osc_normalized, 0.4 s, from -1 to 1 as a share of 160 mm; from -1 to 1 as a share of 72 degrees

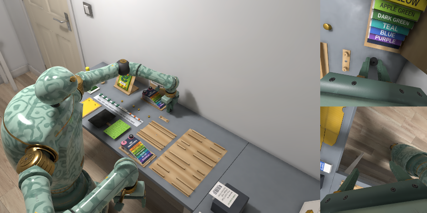R 454 -304 159, 0 -1 -100, -100 -1 0, 88. L 604 385 15, 0 1 -100, 63 77 1, 22. Base. Camera 580 -791 1096, -2 74 -67, 100 3 0

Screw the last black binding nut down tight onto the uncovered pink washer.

[0.000, 0.000, 0.000, 0.000, 0.000, 0.000, -0.59, -0.078, -0.103, 0.380, 0.000, 0.000, 0.000, 0.74, 0.000, 0.000, 0.000]
